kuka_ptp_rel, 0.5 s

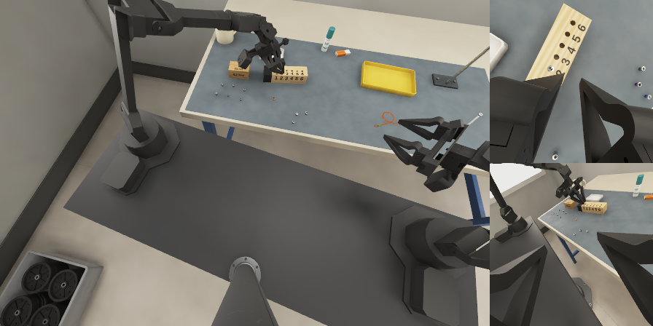R joints 47 -48 149 53 19 126, 219 -220 217, 41 83 -38, 88 -46 -6, 66. L joints 36 23 89 18 44 146, 472 119 73, 23 -43 -88, -86 -51 2, 22. Camera -152 21 630, 37 14 -92, 36 -93 0

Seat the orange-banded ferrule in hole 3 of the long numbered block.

L: PTP_REL {A1 6.91, A2 -5.08, A3 11.35, A4 -3.13, A5 -3.30, A6 1.09}
